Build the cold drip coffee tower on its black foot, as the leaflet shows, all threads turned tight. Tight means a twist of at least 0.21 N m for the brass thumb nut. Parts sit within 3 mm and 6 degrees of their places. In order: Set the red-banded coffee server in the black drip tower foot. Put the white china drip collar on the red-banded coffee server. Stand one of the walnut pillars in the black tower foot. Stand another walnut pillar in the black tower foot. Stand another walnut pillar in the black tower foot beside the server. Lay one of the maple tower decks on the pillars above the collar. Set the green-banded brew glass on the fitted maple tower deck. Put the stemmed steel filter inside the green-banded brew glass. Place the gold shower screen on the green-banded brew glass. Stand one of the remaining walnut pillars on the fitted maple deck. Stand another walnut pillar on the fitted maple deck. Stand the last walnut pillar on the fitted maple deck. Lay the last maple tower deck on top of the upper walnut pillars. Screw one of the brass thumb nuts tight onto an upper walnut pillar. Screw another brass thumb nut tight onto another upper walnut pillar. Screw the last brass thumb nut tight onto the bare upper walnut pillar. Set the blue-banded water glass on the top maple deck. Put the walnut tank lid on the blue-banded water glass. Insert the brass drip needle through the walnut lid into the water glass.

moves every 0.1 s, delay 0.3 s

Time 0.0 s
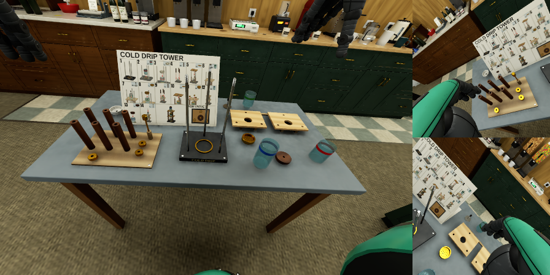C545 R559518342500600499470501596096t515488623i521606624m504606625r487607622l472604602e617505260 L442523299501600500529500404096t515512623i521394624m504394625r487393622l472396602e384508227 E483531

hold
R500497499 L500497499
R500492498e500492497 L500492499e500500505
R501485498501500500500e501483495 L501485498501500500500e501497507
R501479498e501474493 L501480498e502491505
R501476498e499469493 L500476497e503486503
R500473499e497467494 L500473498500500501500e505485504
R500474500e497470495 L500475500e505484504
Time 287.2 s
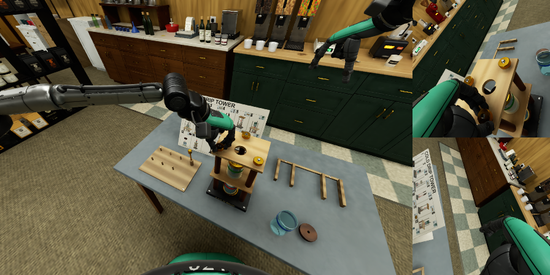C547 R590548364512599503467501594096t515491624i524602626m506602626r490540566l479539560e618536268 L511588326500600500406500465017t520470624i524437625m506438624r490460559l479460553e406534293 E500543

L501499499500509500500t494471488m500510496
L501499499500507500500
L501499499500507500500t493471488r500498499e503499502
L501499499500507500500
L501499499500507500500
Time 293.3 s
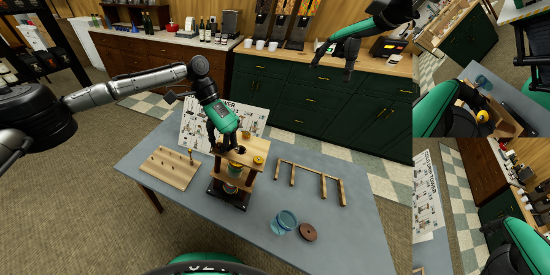C547 R590547364512599503467501594096t515491624i524602626m506602626r490540566l479539560e617536269 L511588325501600500429501570016t522469624i524439626m505438625r490458556l478458551e424542301 E500543

hold
hold
hold
hold
R497510489500497500500t500503501m500498500 L501499501t495487496i499507498m501508497
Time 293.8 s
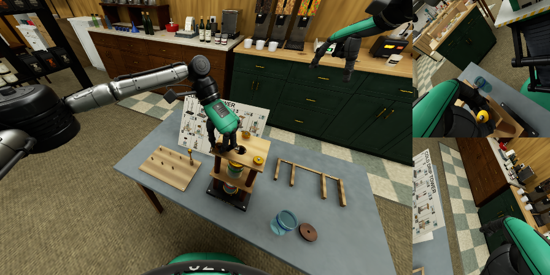C547 R590547364512599503467501594096t515491624i524602626m506602626r490540566l479539560e617536269 L511588325501600499430501572015t523469624i524439626m505438625r489458556l478458551e425543301 E500543

R493521477500493501500t500505501i500497500m500496500 Lt496495499i500502499m500503499
R490529467499489502500t500505500m500496500 L500498500t500501500i500499500m500499500
R488533462499487502500m500496500 L500496500t499501500m500498500
R487536459499487502500t500498500i500501500m500499500 L500486500500500500500t498502500i499498500m500498500
R486536459499487502500t500505501i499497500m500496500l500500499 L500473500500497500500t498502500i499498500m500498500
R486536458499487502500t500501500i500499500m500499500l500500499 L500461500500491500500t497505500i499494500m500495500r500501502l500501501e493481499
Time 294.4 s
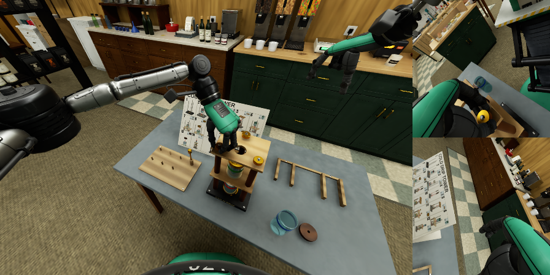C547 R587555356511599504458501591088t515496625i524599626m506599626r490540566l479539560e622538260 L511588325501600499430501572017t525470624i525438626m505438625r489458556l478458551e425543301 E500543

R486537458498487502500t500502500m500499500 L500454500500486500500t495507500i500490500m501492500r501503503e489476497
R486537458498487502500t500508501i500497501m500495500r500501498l500500498 L500450499500483500500t494506500i500492499r500501506l501502505
R487537459498486502500t501516501i499492501m500491499r500500497l500500497 L500450499500482500500t495503500i500496499r500501504l501501504
R487537459498486502500m500492500l501500497 L499451500500482500500t497501500r500500503l501501506
R486536459498487502500t500492498i500502499m500505500r500500502l500500502 L500450500500482500500t498500500r500499504e492472494
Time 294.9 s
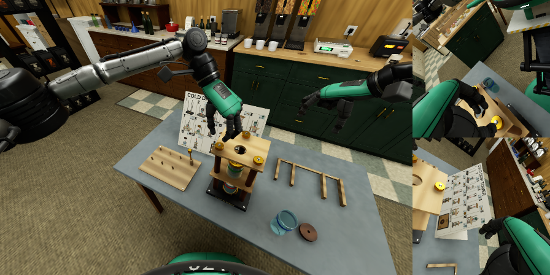C547 R580575333507600504438501578083t515498625i524598626m506596626r490540566l479539559e628535237 L511572325501600499422501563029t521476625i524431626m505431626r490459557l478459551e423535301 E500543

R486536460499487502500r500500502l500500502 L500452501500482500500l500501504
R487537460499487502500 L498456501500483500500t499500500r500500502l500500502
R487537460498487502500r500500501l500500501e498497487 L495468506500483500500r500500502l500500501
R487537461498487501500t500498500m500501500 L491483511500482500500r500501501
R487538463498488501500 L487501517500482500500
